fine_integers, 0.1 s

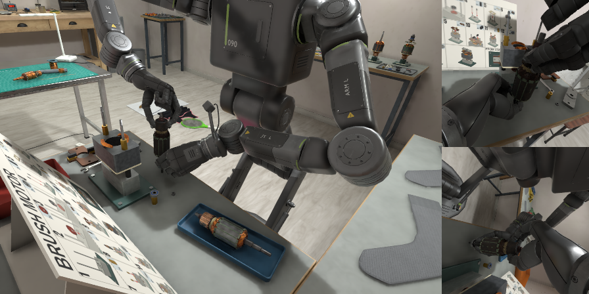R 325 -48 979, 36 54 -76, -83 55 0, 24, tips 14 27 124, 24 66 125, 6 66 125, -10 43 56, -22 42 51. L 331 -40 858, 9 -75 -66, -99 -2 -11, 0, tips 19 -37 123, 16 -59 125, 6 -45 63, -10 -43 56, -22 -42 51. Base. Camera 694 490 1303, -64 -56 -52, -69 72 6
32519,-4786,97894,-11786,21912,4278,2438,1411,2664,12415,2395,6603,12469,616,6600,12457,-1039,4304,5555,-2191,4177,5059,33130,-4028,85850,17310,-17764,8920,0,1916,-3743,12305,1641,-5947,12481,644,-4508,6259,-1005,-4264,5601,-2185,-4199,5104,0,0,0

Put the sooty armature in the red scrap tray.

32494,-4789,97752,-11782,21951,4302,946,1913,5322,11508,2193,5229,12003,576,5363,11930,-1063,4337,5535,-2148,4173,5055,33005,-3855,84688,17427,-17920,8971,0,1669,-4644,12008,1792,-4846,12083,639,-4513,6255,-1022,-4285,5569,-2142,-4167,5130,10,5,0
